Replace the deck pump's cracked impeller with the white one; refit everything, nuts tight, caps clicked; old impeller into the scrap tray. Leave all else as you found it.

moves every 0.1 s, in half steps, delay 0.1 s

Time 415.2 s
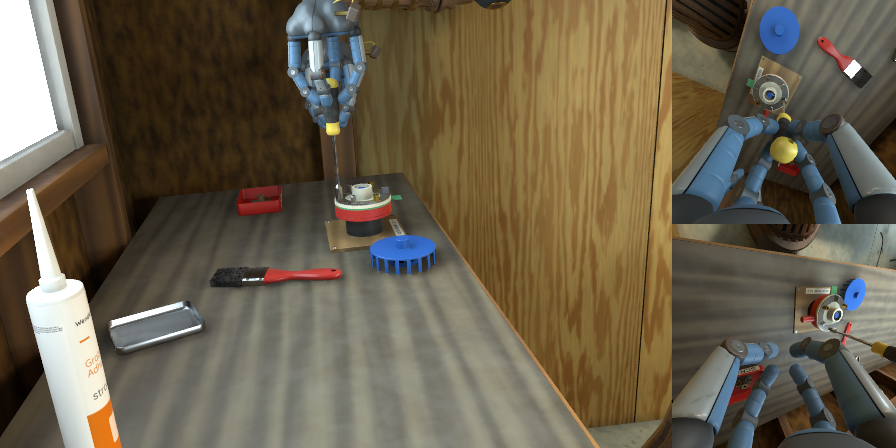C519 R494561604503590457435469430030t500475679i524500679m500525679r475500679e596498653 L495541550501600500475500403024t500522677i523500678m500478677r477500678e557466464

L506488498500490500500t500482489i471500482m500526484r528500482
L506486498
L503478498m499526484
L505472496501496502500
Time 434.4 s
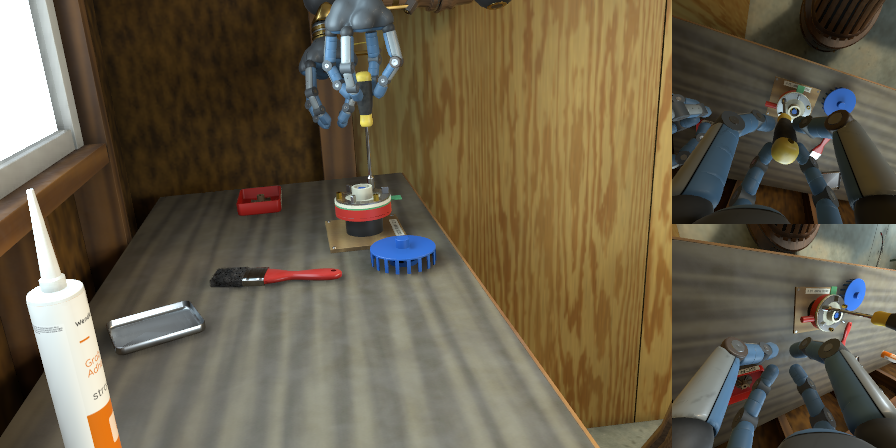C519 R494561604503590457435469430030t500475679i524500679m500525679r475500679e596497653 L511541561500600500597500476040t500530678i531500679m500470678r470500678e558473467

L505498496500406500500
L503498498500406500500
L503500498500408500500e505506514
L503498498500408500500
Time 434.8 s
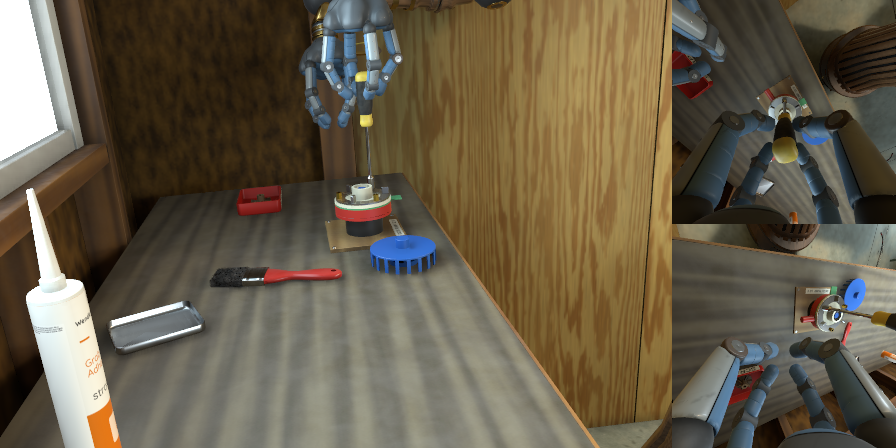C519 R494561604503590457435469430030t500475679i524500679m500525679r475500679e596498653 L511541561500600499589500546040t500530678i531500679m500470678r470500678e558474467

L503496498501406502500
L505498496501406502500e503508510
L505498496500406500500t500496500i496500500m500504500r504500500
L504496499500406500500e511532522
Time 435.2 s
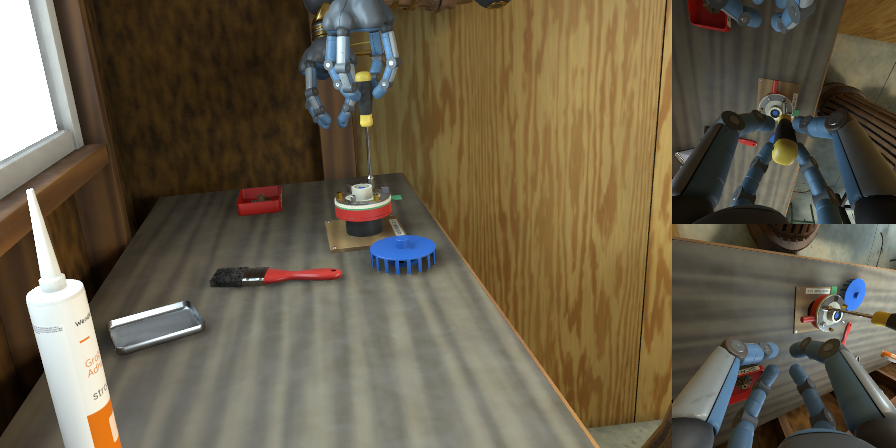C519 R494561604503590457435469430030t500475679i524500679m500525679r475500679e596498653 L511541561500600500536500593040t500530678i531500679m500470678r470500678e558476467

L504498499500416500500t500496500i495500500m500504500r504500500e518556524
L503502498500450500500t500496500i495500500m500504500r504500500
L503500498500492500500t500499500i498500500m500501500r501500500
L503496498500542503500t500496498i493500497m500507497r507500497e495470504
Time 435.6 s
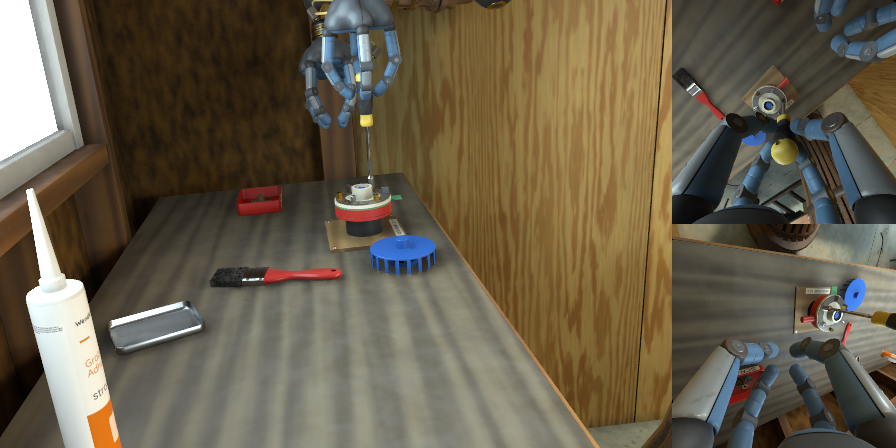C519 R494561604503590457435469430030t500475679i524500679m500525679r475500679e596498653 L511541561501600500488500599031t500525679i525500679m500474679r474500679e560483469

L505498496500580503500t500490495i486500492m500516492r515500492e493462500
L504496495500594500500t500485492i479500488m500522488r521500488
L503496498502594499500i482500489e500486510
L503496498502594499500r518500490
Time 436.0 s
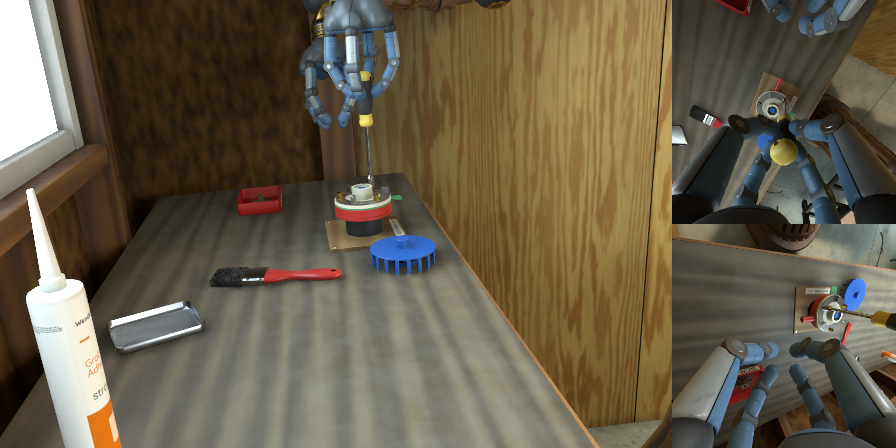C519 R494561603503590457435469430030t500475679i524500679m500525679r475500679e596498653 L511541561500600500545500589026t500523678i521500677m500477678r478500677e559478467

L502496496500594500500t500487493i483500490
L503496498500594500500r518499490e501486512
L504496499500594500500
L503496498500594500500
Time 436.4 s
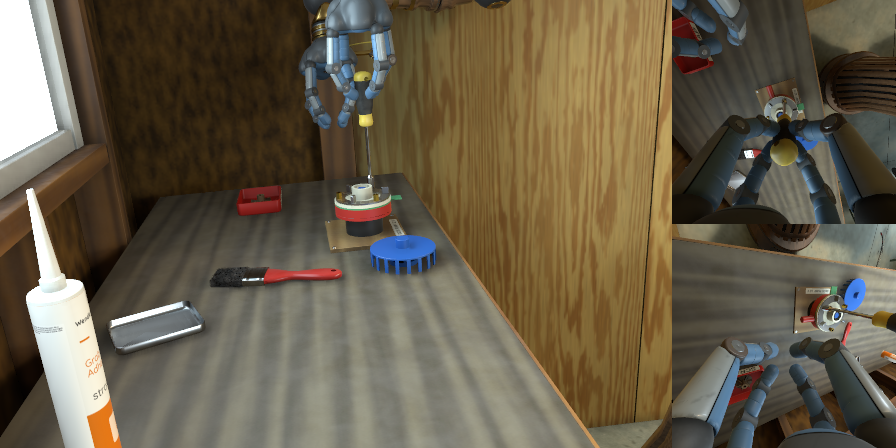C519 R494561604503590457435469430030t500475679i524500679m500525679r475500679e596498653 L511541561500600500593500538026t500523677i521500677m500477678r478500677e558476467

L505498496500594500500e501488509
L503498498500594500500
L503496498500594500500
L504496499500594500500
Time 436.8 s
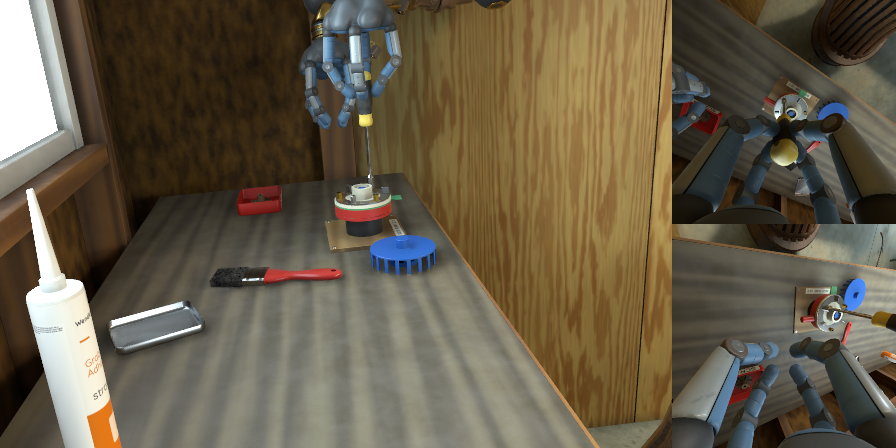C519 R494561604503590457435469430030t500475679i524500679m500525679r475500679e596498653 L511541561500600500594500467026t500523677i521500676m500477678r478500677e558474467

L503496498501594502500e500488507
L503496498501594502500
L503496498500594500500
L503498498500594500500i484501491
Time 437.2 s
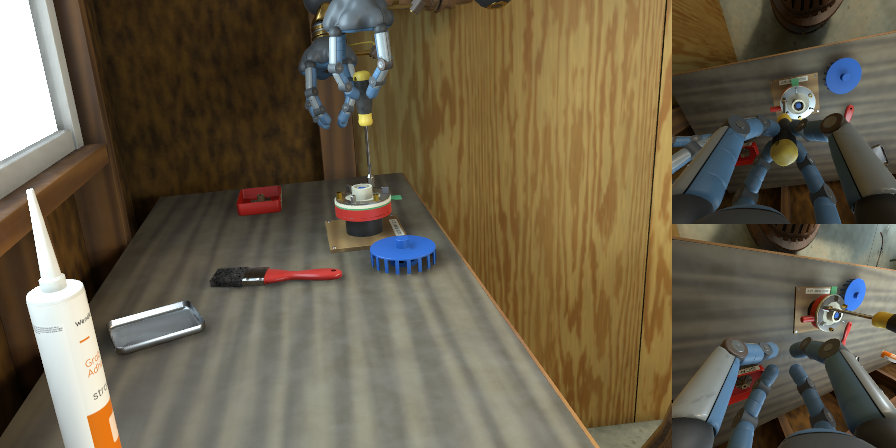C519 R494561604503590457435469430030t500475679i524500679m500525679r475500679e596498653 L511541561500600500557500418026t500523677i521500676m500477678r478500677e558473466

L503498498500594500500e502492513
L505498496500594500500
L503496498500594500500
L503496498501594502500e501494512
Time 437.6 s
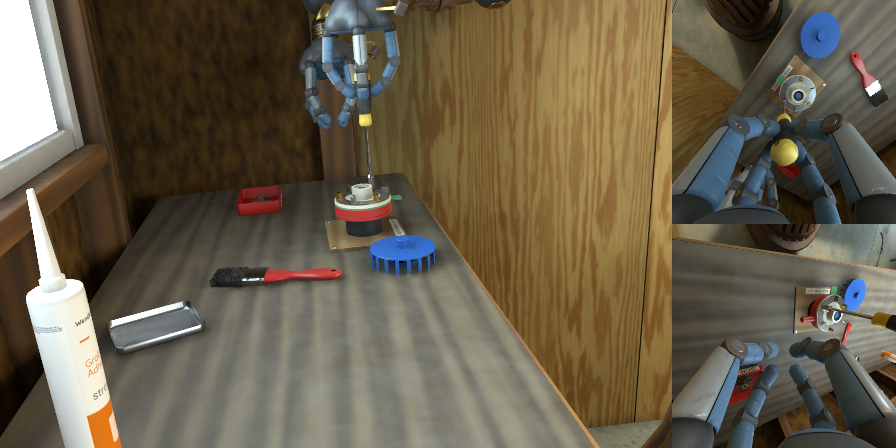C519 R494561604503590457435469430030t500475679i524500679m500525679r475500679e596498653 L511541561500600500479500402026t500523677i521500677m500477678r478500677e558472467

L504498499501594502500
L503496498501594502500
L505496496500594500500e502492513
L503498498500594500500
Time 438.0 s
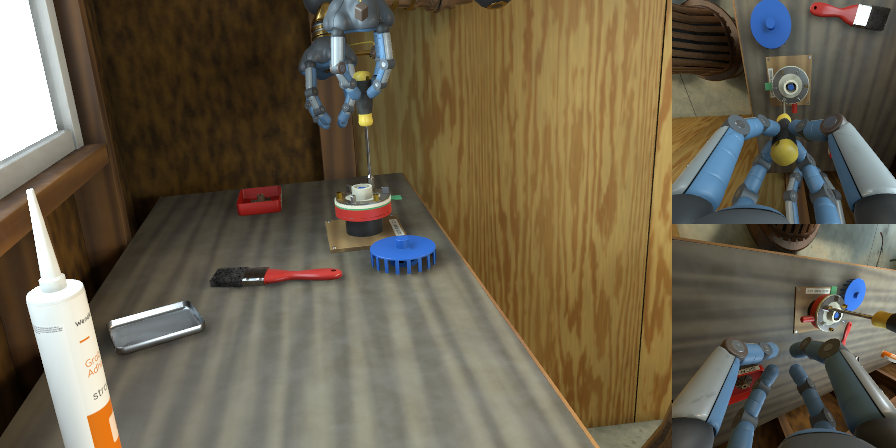C519 R494561604503590457435469430030t500475679i524500679m500525679r475500679e596498653 L511541561500600500420500440026t500523677i521500676m500477678r478500677e558471466

L503496498500594500500
L505498496501594502500e501498509
L503498498501594502500
L503496498500594500500
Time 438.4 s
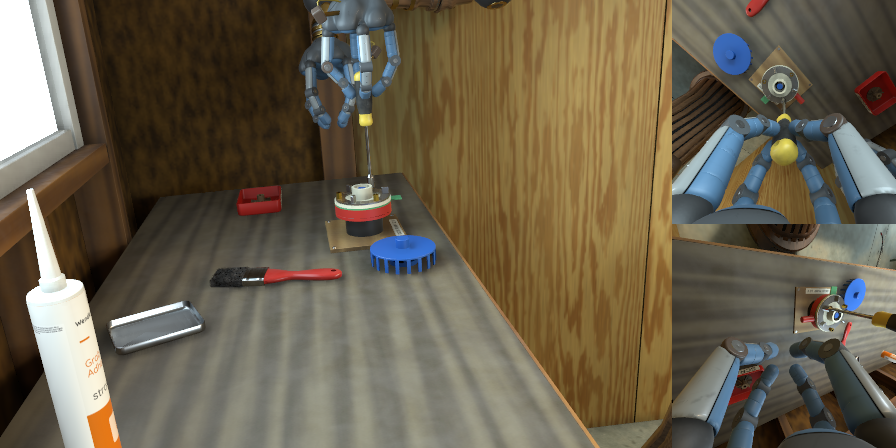C519 R494561604503590457435469430030t500475679i524500679m500525679r475500679e596497653 L511541561500600500400500508026t500523677i521500677m500477678r478500677e557470466

L504498499500594500500t500491496i489501495m501514493r512499494e503494515
L503498498501594502500t500498499i497500499m500503499r503500499
L503496498501590502500t500501500i501500500m500499500r499500500
L503496498500558500500t500501500m500499500r499500500
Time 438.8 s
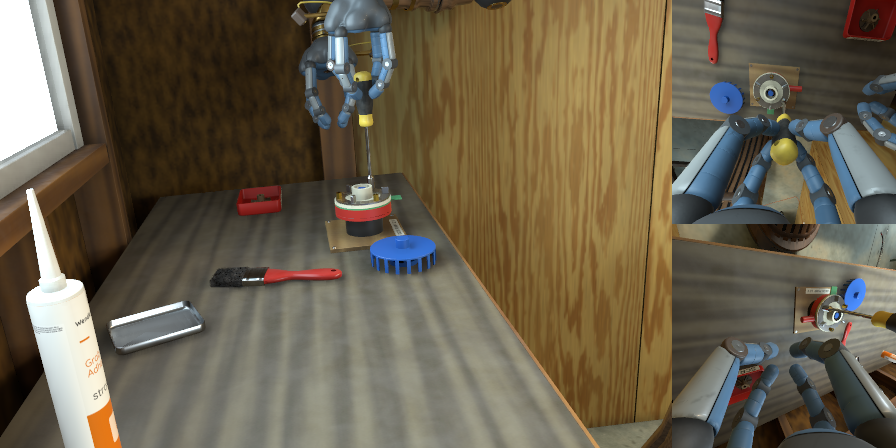C519 R494561604503590457435469430030t500475679i524500679m500525679r475500679e596498653 L511541561500600500430500572028t500524678i522500677m500476678r477500677e557469466

L505496496500522500500t500502499i502500499m500498499r498500499
Lt500502499i502500499m500498499r498500499
L503498498t500502500i503500500m500497500r497500500
L503498498500494500500t500502501
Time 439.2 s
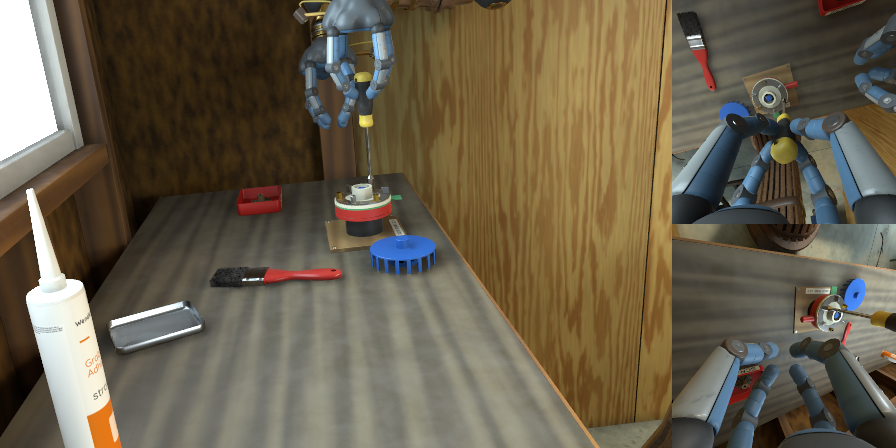C519 R494561604503590457435469430030t500475679i524500679m500525679r475500679e596498653 L511541561500600500445500583033t500526677i524500676m500474677r474500677e557469466

L504498499500462500500t500503501i504500501m500497501r497500501e505500511
L504498499500426500500i504500502
L503498498500410500500t500502501m500498501r497500502e503502515
L505500496500406500500i502500501
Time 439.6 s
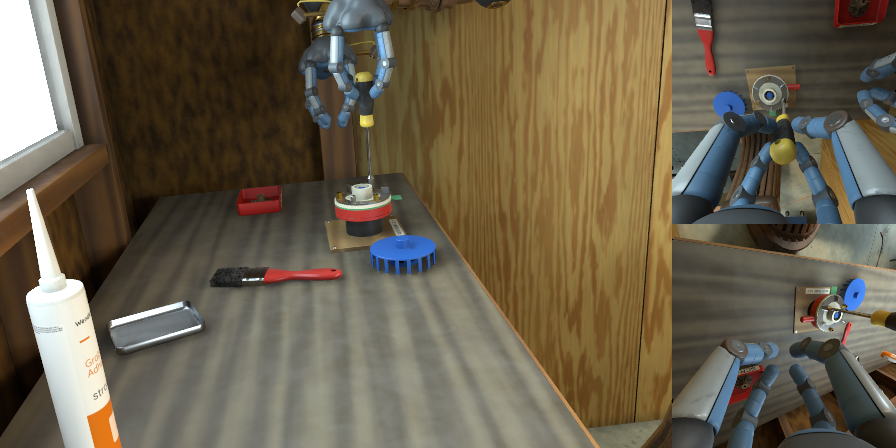C519 R494561604503590457435469430030t500475679i524500679m500525679r475500679e596498653 L511541561500600500418500557039t500529678i529500678m500471678r472500678e558469467

L502498496500404500500e504504509
L503498498500406500500t500501500i501500500m500499500
L503498498500406500500e504504512
L506498498500406500500
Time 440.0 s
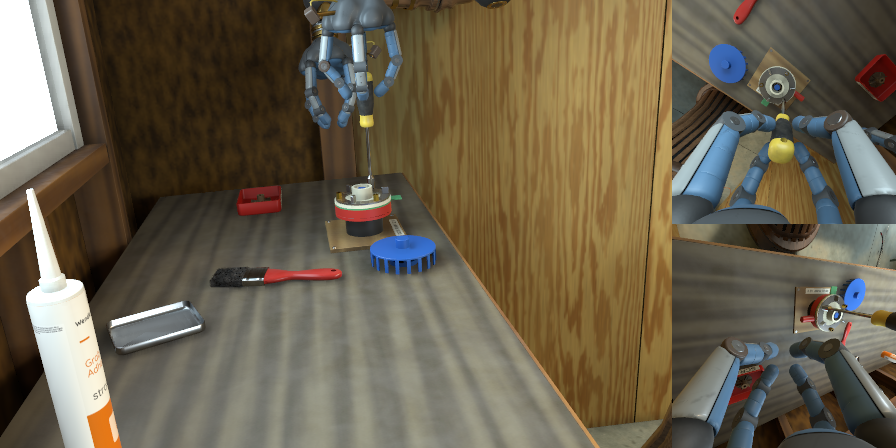C519 R494561604503590457435469430030t500475679i524500679m500525679r475500679e596498653 L511541561500600500401500488041t500531679i530500679m500470679r470500679e558470466

L503496498500406500500
L503498498500406500500e504504512
L503500498500406500500
L503498498500406500500e503504515
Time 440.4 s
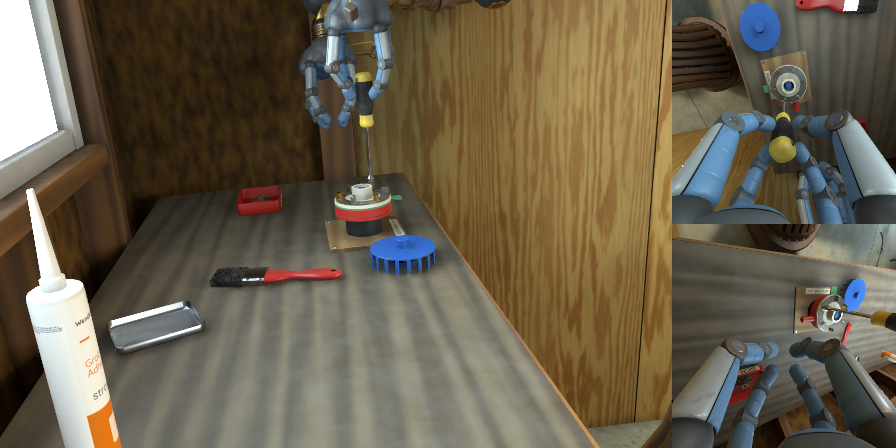C519 R494561604503590457435469430030t500475679i524500679m500525679r475500679e596498653 L511541561500600500434500425042t500531679i530500679m500469679r470500679e558471466

L505498496500406500500
L503496498500406500500e503504515
L503498498500404500500
L503498498500404500500e503502515
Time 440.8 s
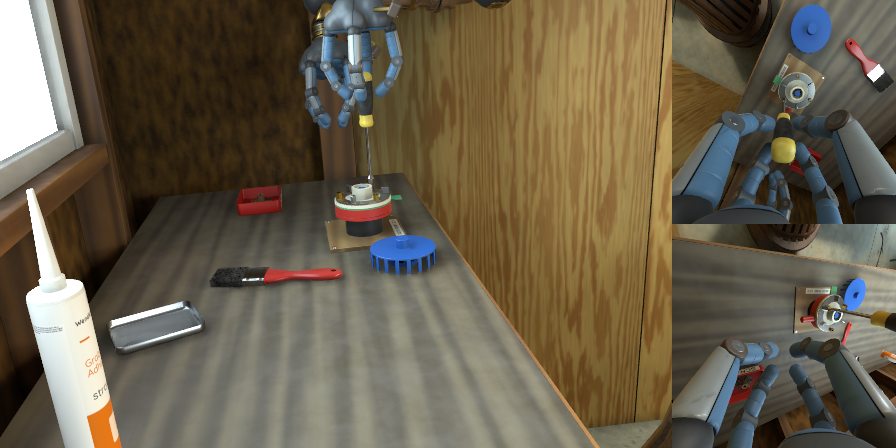C519 R494561604503590457435469430030t500475679i524500679m500525679r475500679e596498653 L511541561500600500500500400042t500531679i530500679m500469679r470500679e558473466

L506498498500406500500
L503496498500406500500
L503498498500406500500e505508516
L503500498500406500500
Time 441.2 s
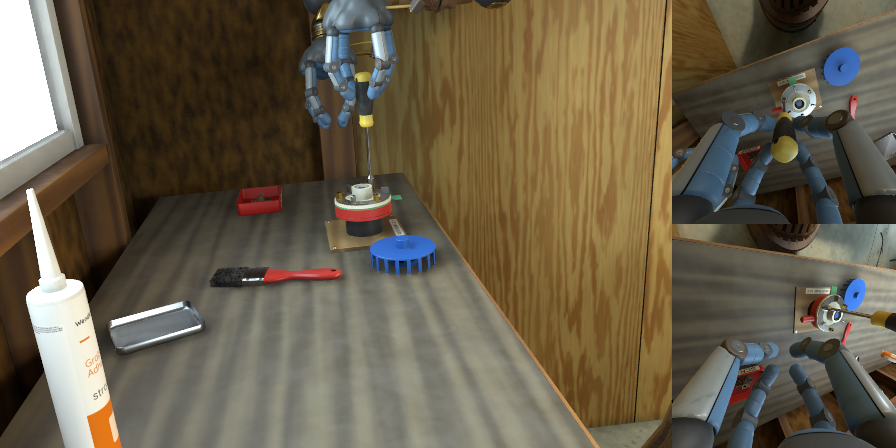C519 R494561604503590457435469430030t500475679i524500679m500525679r475500679e596498653 L511541561500600500566500425042t500531679i530500679m500469679r470500679e558474467

L503498498500406500500e505506511
L505498496500406500500
L503498498500406500500e504500512
L503498498500406500500
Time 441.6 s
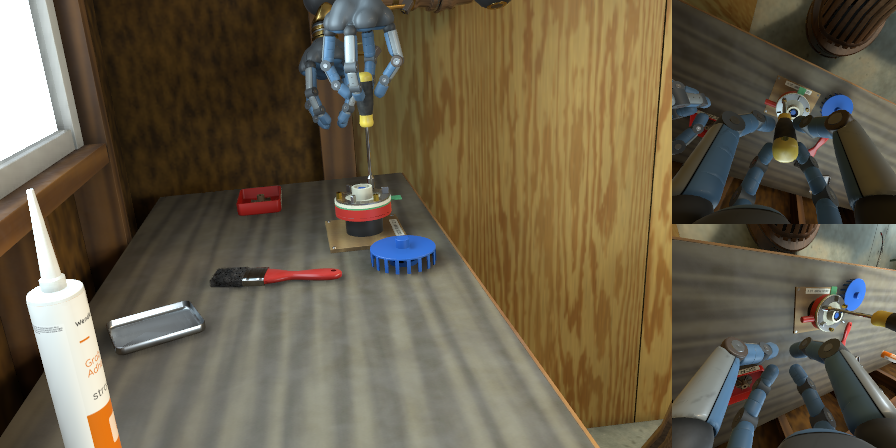C519 R494561604503590457435469430030t500475679i524500679m500525679r475500679e596498653 L511541561500600500599500488042t500531679i530500679m500469679r470500679e558475467

L503496498501406502500
L505498496500406500500
L505498496500406500500e503502515
L503500498500406500500
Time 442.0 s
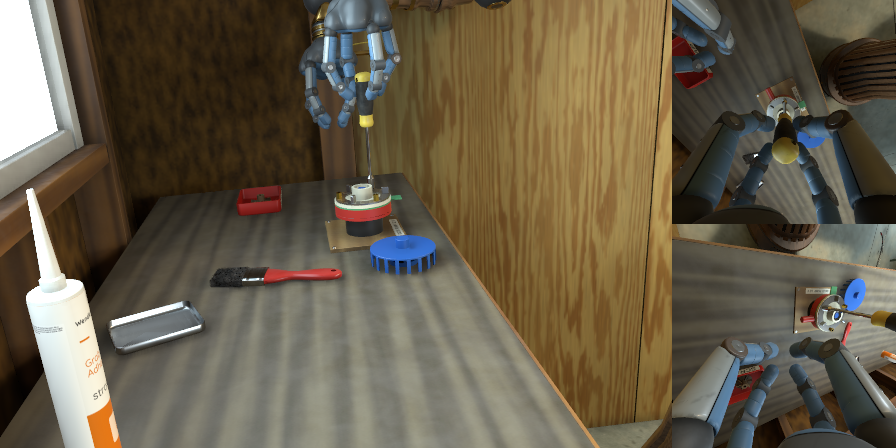C519 R494561604503590457435469430030t500475679i524500679m500525679r475500679e596498653 L511541561501600500582500557042t500531679i530500679m500469679r470500679e559477467

L503498498501406502500e505516514
L503498498500406500500t500497500i498500500m500502500r504500500
L503496498500406500500t500495500i496500500m500505500r506500500e510526520
L504498499500406500500t500495500i496500500e516544525
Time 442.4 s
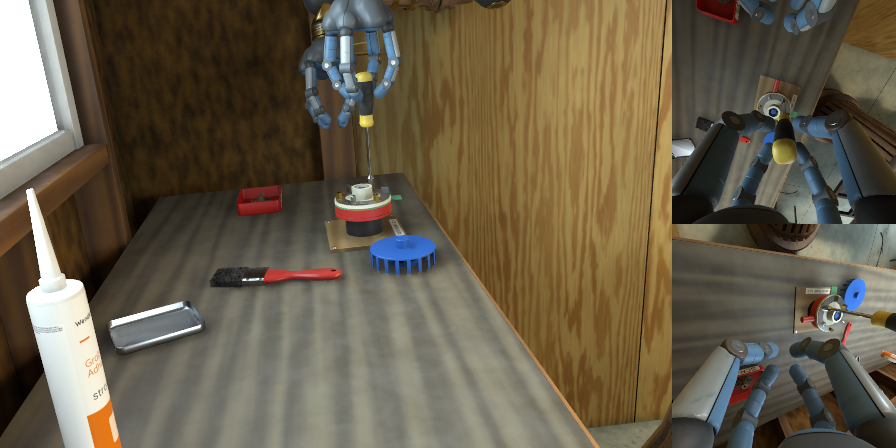C519 R494561604503590457435469430030t500475679i524500679m500525679r475500679e596498653 L511540561501600500524500597040t500529679i529500679m500470679r471500679e560481468

L505500496498434501500t500495500i496500500m500505500r505500499e517544527
Lt500496500i495500500m500504500
L504498499500526503500t500495497i494500497m500507496r508500496e495474504
L504498499501572502500t500490494i486500492m500516491r515500492e484436492
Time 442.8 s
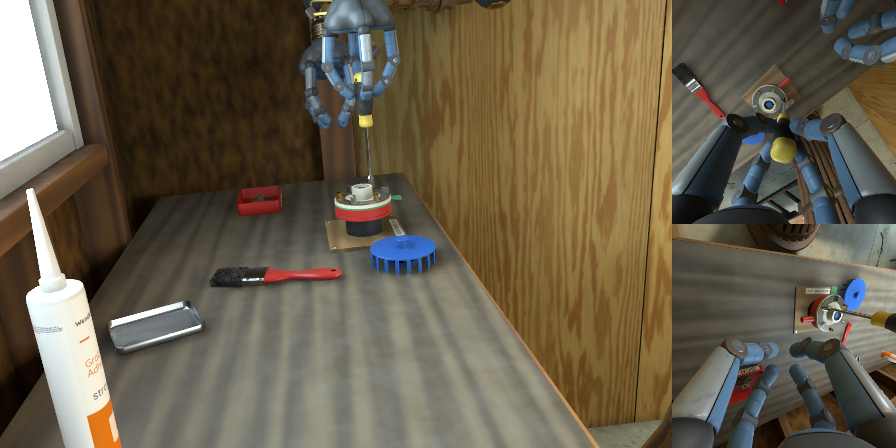C519 R494561604503590457435469430030t500475679i524500679m500525679r475500679e596498653 L511541561500600500489500599031t500525679i525500679m500474679r476500679e561485470

L502498496500592500500t500486492i481500489m500521488r521499489e485426493
L501496494500596500500t500486492i481500489m500521488r521499488e492452503
L502496496502596499500t500486492m499521488
L503496498502596499500m499522488r520499489e500486510
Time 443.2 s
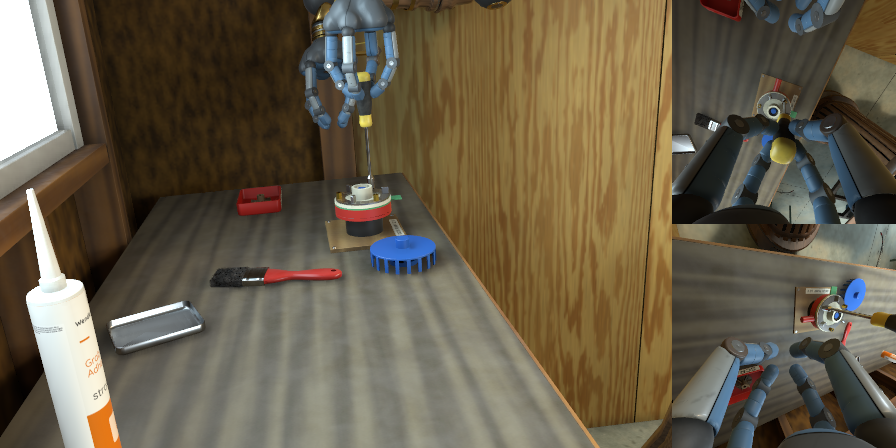C519 R494561603503590457435469430030t500475679i524500679m500525679r475500679e596498653 L511541561500600499554501584028t500523678i523499677m501475678r479501677e558475467

L503496498500594500500
L503496498500594500500
L506496498500596500500
L503496498500594500500e503488510
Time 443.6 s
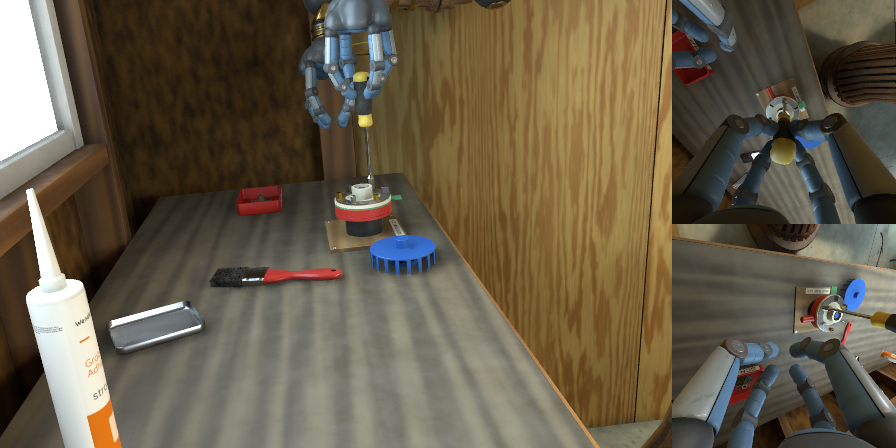C519 R494561604503590457435469430030t500475679i524500679m500525679r475500679e596498653 L511541561500600500596500527028t500523678i523499677m501476678r479501677e558474467

L503496498500594500500
L503496498500594500500
L504496499500594500500e504494509
L503498498500594500500
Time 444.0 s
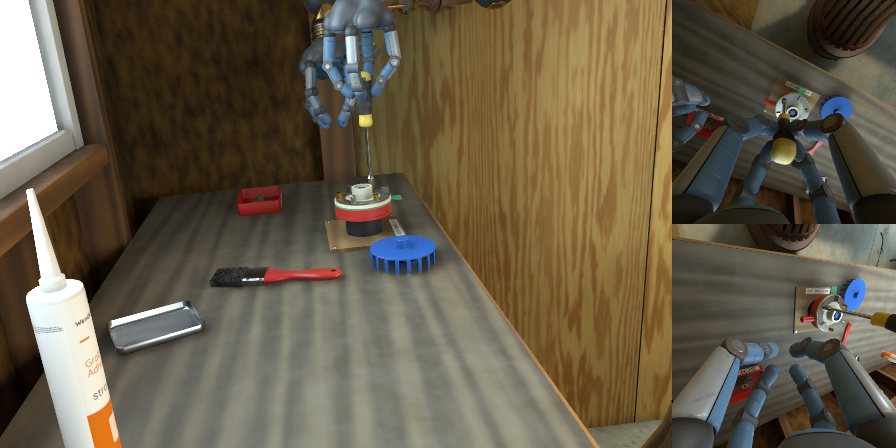C519 R494561604503590457435469430030t500475679i524500679m500525679r475500679e596498653 L511541561500600500590500457028t500523678i523499677m500476678r479501677e558472467

L503496498500594500500
L503498498500596500500e504496509
L503498498501596502500
L503496498501594502500
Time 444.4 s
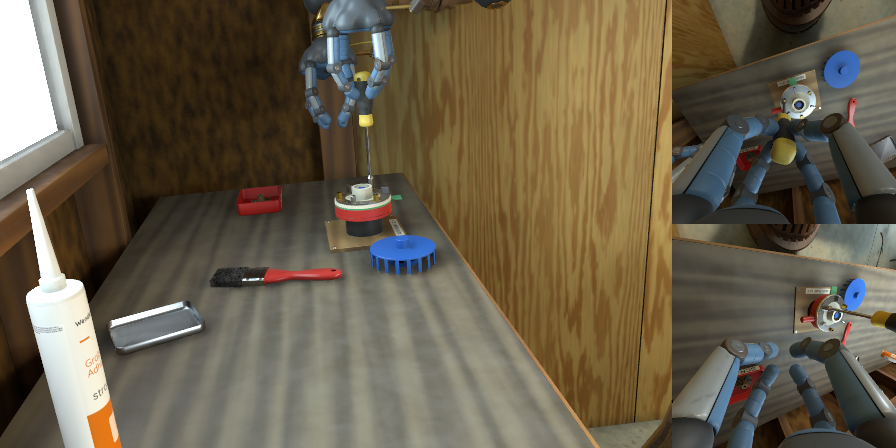C519 R494561604503590457435469430030t500475679i524500679m500525679r475500679e596498653 L511541561500600500538500408028t500523678i523499677m500476678r479501677e558471466

L505498496500594500500i482501490r520498489e502496513
L503498498500594500500
L504496499500594500500e504494512
L506496498500594500500
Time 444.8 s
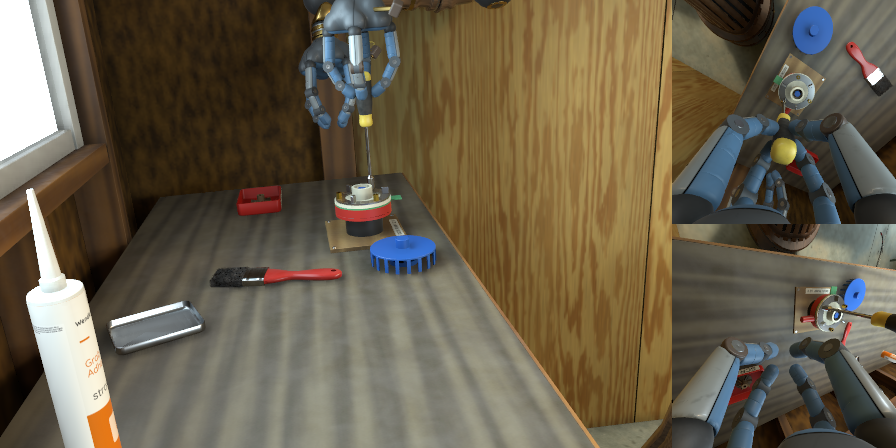C519 R494561604503590457435469430030t500475679i524500679m500525679r475500679e596498653 L511541561500600500468500405028t500523678i523499677m500475678r479500677e557470466

L503496498500594500500e504494512
L503498498501594502500
L503496498501594502500
L503496498500594500500e503494515
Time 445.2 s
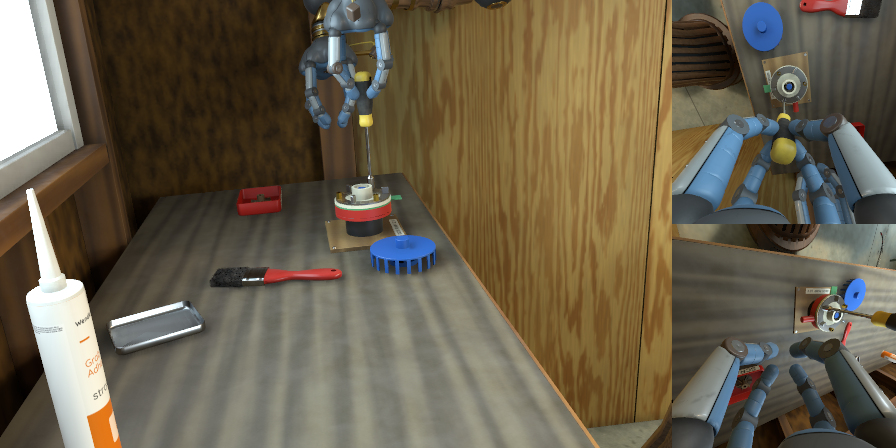C519 R494561604503590457435469430030t500475679i524500679m500525679r475500679e596498653 L511541561500600500413500450028t500523678i523499677m501476678r479500677e557470466

L503498498500596500500
L503496498501596502500
L505498496501594502500e501496509
L503498498500594500500t500489494i486501492m498518490r516498491
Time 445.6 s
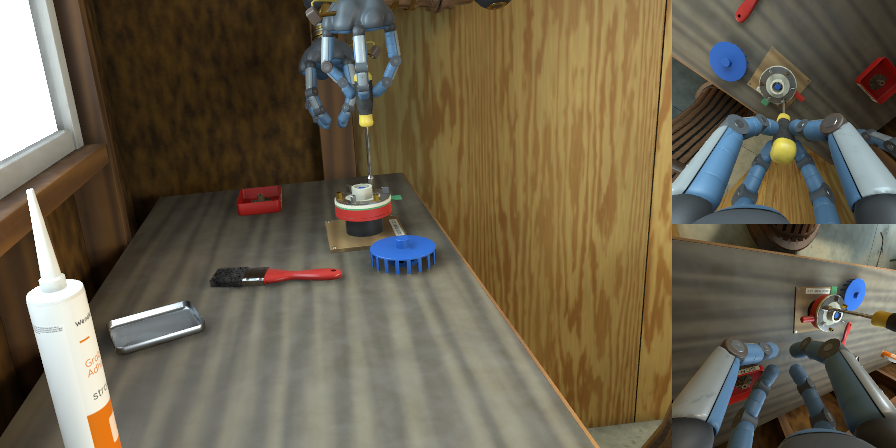C519 R494561604503590457435469430030t500475679i524500679m500525679r475500679e596498653 L511541561500600500402500521028t500523678i523499677m501476678r479500677e557468466

L503496498500594500500t500496498i494501498m499507497r506499497
L505498496500594500500t500501500i501500500m500499500r499500500
L503498498501570502500t500501500i501500500m500499500r499500500e503496508
L503498498501530502500t500501500i502500500m500498500r499500500
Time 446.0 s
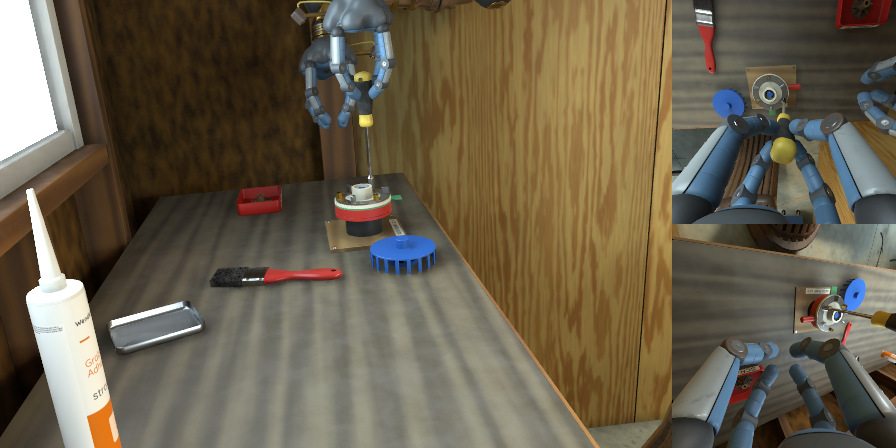C519 R494561604503590457435469430030t500475679i524500679m500525679r475500679e596497653 L511541561501600500439501579031t500525678i524499678m500474678r477501678e557468466

Lt500502500i502500500m500498500r498500500
Lt500503499i503500499m500497499r497500499
Lm500498500
Lt500502500i502500500r496500500
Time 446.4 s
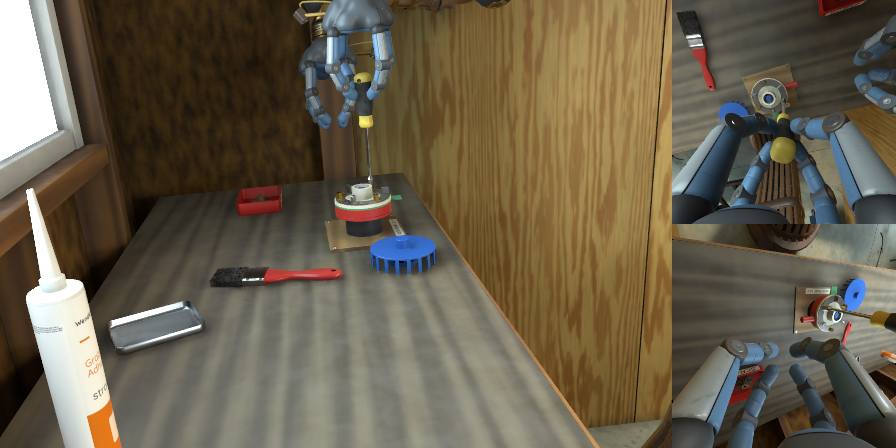C519 R494561603503590457435469430030t500475679i524500679m500525679r475500679e596497653 L511541561500600500444500583036t500528678i527499677m500471678r475501677e557467466

L503498498500472500500t500502501i502501501m500499501r496499501
L503498498500432500500i502501501r496499501
L503498498500410500500t500502501i502500501m500499500e504506512
L503496498500406500500i502500501
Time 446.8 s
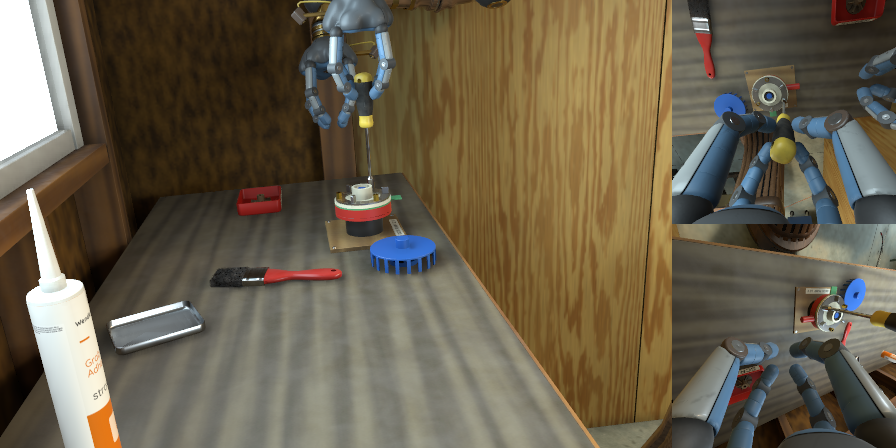C519 R494561604503590457435469430030t500475679i524500679m500525679r475500679e596498653 L511541561500600500420500560040t500530678i529500678m500470679r470500678e557468466

L503496498500406500500e504504512
L506498498500406500500
L506498498500406500500e504504512
L503498498500406500500
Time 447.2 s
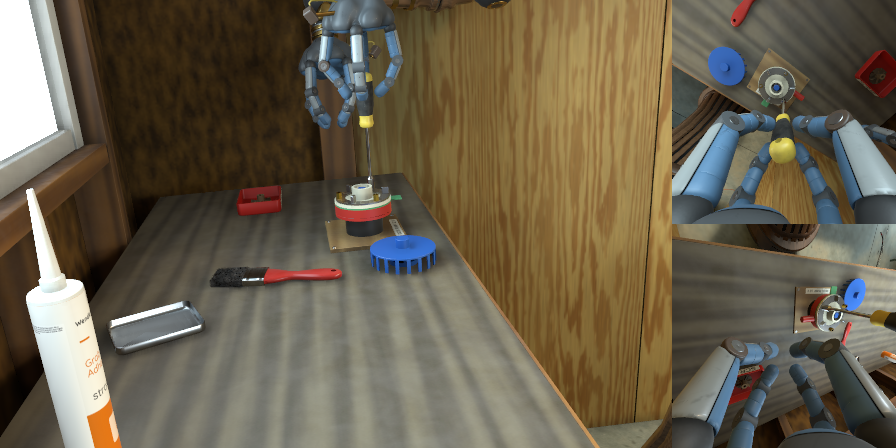C519 R494561604503590457435469430030t500475679i524500679m500525679r475500679e596498653 L511541561500600500400500492041t500531679i530500678m500469678r470500678e557469466

L503498498500406500500e503502515
L503498498500406500500
L503498498500406500500e504504512
L503500498500406500500
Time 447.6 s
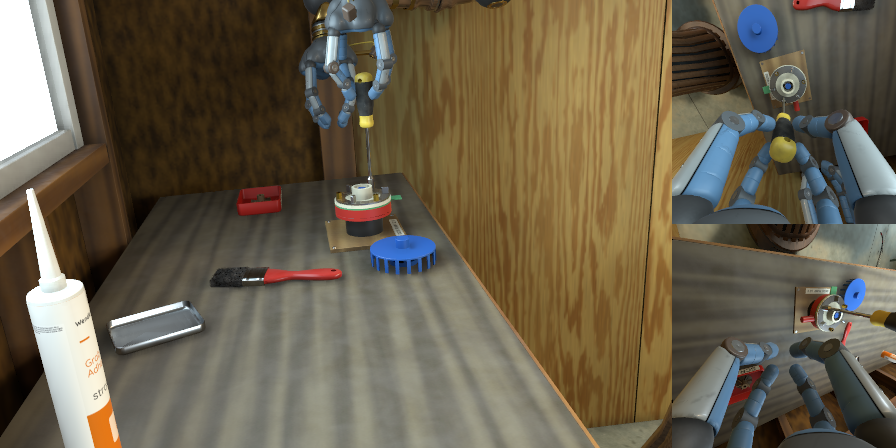C519 R494561604503590457435469430030t500475679i524500679m500525679r475500679e596497653 L511541561500600500431500428041t500531679i530500678m500469678r470500678e557470466

L503498498500406500500e503504515
L505498496500406500500
L505496496500406500500e502502513
L503498498500406500500
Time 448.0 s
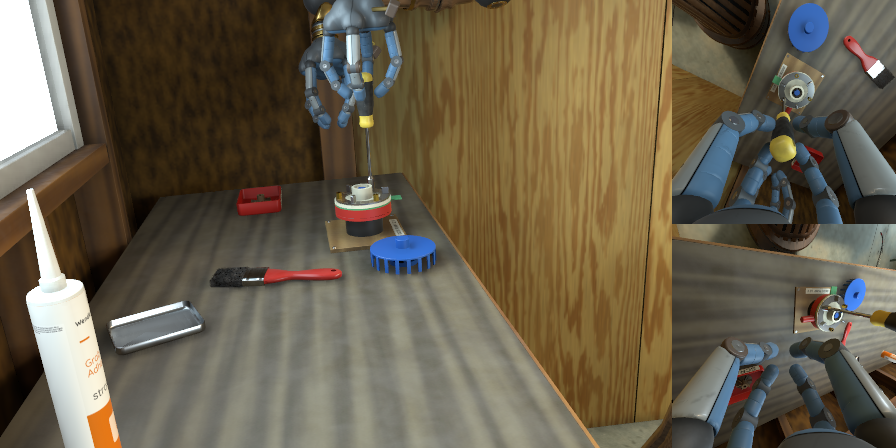C519 R494561604503590457435469430030t500475679i524500679m500525679r475500679e596498653 L511541561500600500496500400041t500531679i530500678m500469678r470500678e557470466

L503496498500406500500
L504498499500406500500e505506516
L503500498500406500500
L503498498500406500500e505504511
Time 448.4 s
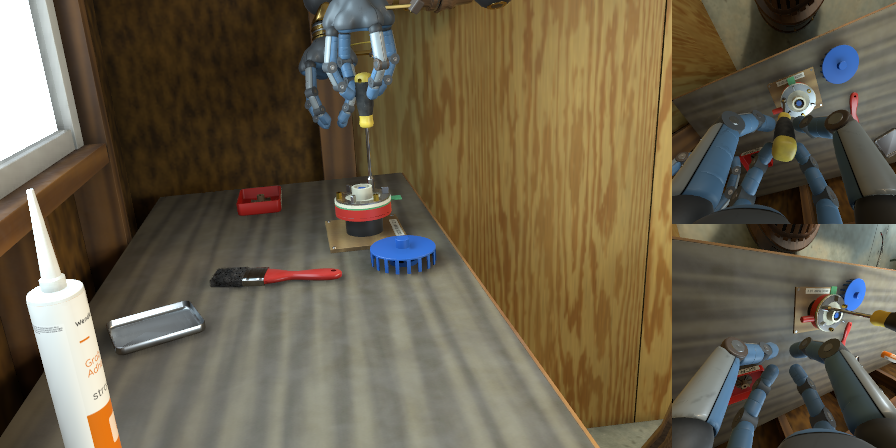C519 R494561604503590457435469430030t500475679i524500679m500525679r475500679e596498653 L511541561500600500556500417041t500531679i530500678m500469678r470500678e558471467

L503498498500406500500
L503496498500406500500e504500512
L505498496500406500500
L503496498501406502500
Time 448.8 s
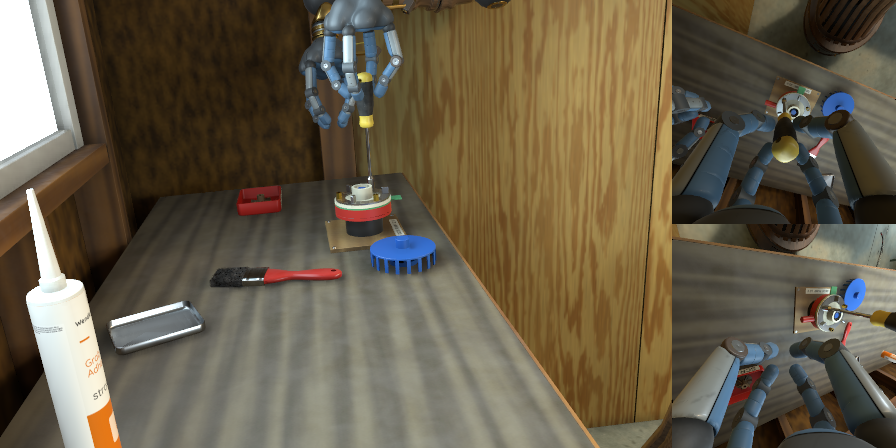C519 R494561604503590457435469430030t500475679i524500679m500525679r475500679e596498653 L511541561500600499597500475041t500531679i530500678m500469678r470500678e558472467

L504498499501408502500e504506512
L505500496500408500500
L505498496500406500500
L503498498500406500500e505508511
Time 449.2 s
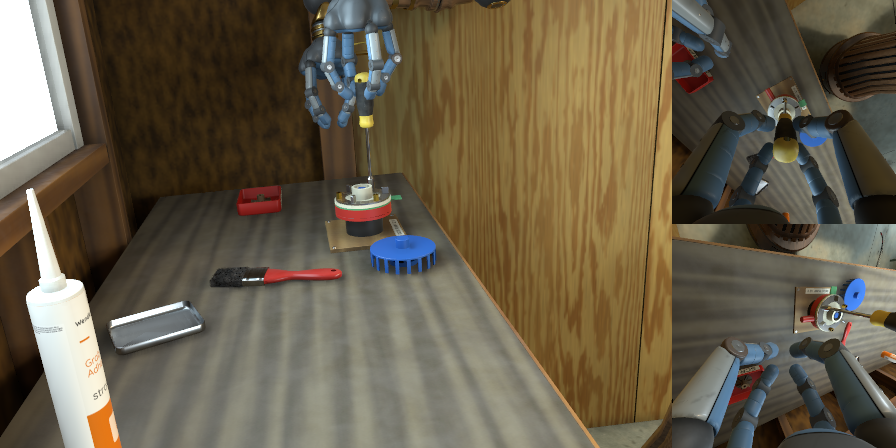C519 R494561604503590457435469430030t500475679i524500679m500525679r475500679e596498653 L511541561500600500585500552041t500531679i530500678m500469678r470500678e558474467

L503498498500406500500
L503498498500406500500t500499500i499500500m500501500e504502512
L503498498500406500500t500495500i496500500m500504500r504500500e506516515
L503496498501406502500e513550521
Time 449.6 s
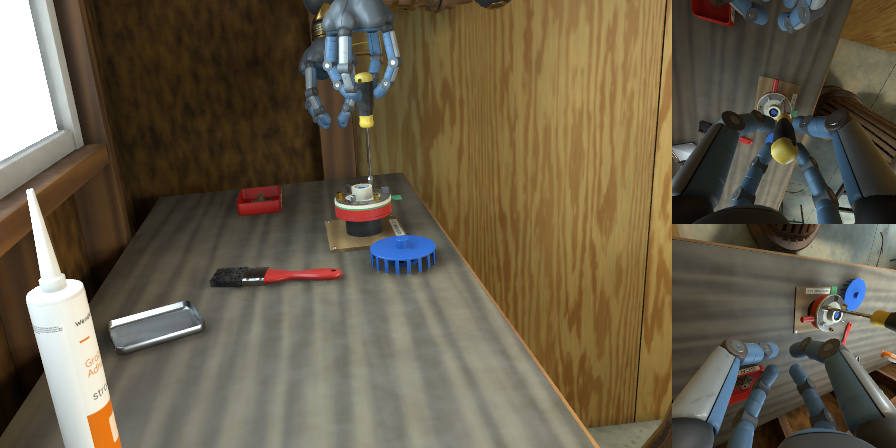C519 R494561604503590457435469430030t500475679i524500679m500525679r475500679e596498653 L511541561500600500529500596041t500530679i530500678m500470678r470500678e558476468

L505500496500428500500t500495500i496500500m500504500e517556523
L505500496498466501500t500496500i496500500m500504500r504500500
L504500499498514501500i496500500m500504500r504500500e501484512
L504498499500560500500t500499500i499500500m499501500r501500500e493450500
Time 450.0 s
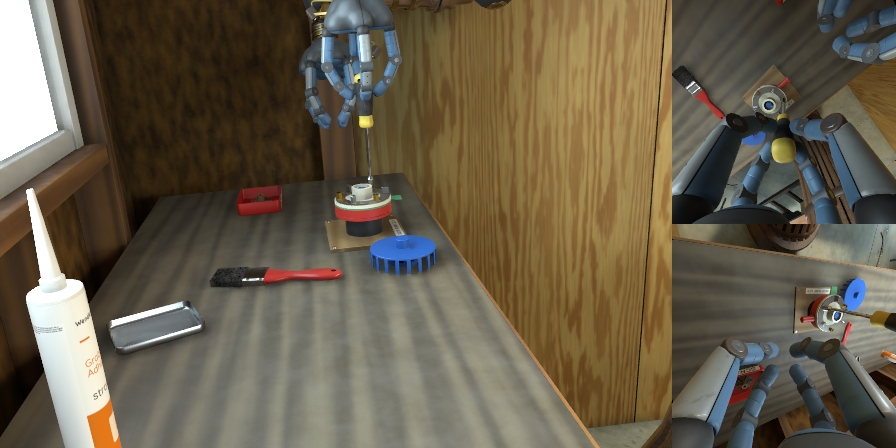C519 R494561604503590457435469430030t500475679i524500679m500525679r475500679e596498653 L511541561500600500489500599031t500524679i525500679m501474679r474500679e560482469

L502498496501586502500t500494497i492500496m500509496r508500496e490448497
L502498496501594502500t500488493i484500491m500518490r516500491
L503498498502596499500t500484491i479501488m500523487r521500488e500484510
L503496498502594499500
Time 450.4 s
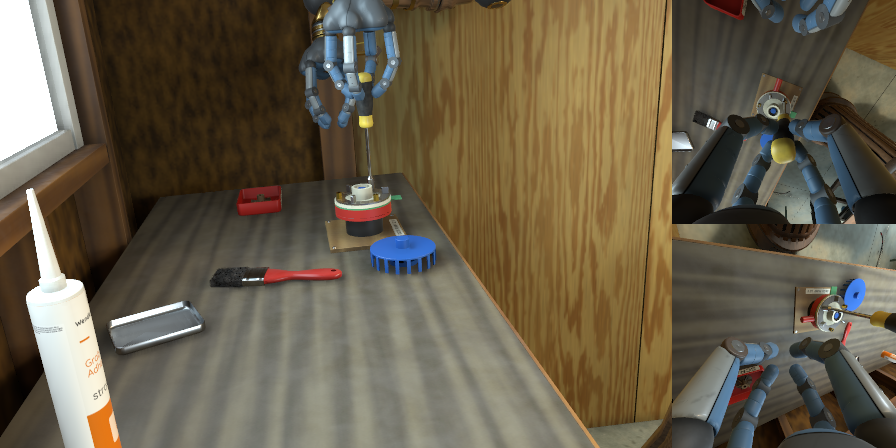C519 R494561604503590457435469430030t500475679i524500679m500525679r475500679e596498653 L511541561500600500551500586027t500523678i523499678m500476678r476501678e558475467

L503496498500594500500t500486492m500521488r520498489
L504496499500594500500e503494515
L504496499500594500500
L503496498500594500500e503488510
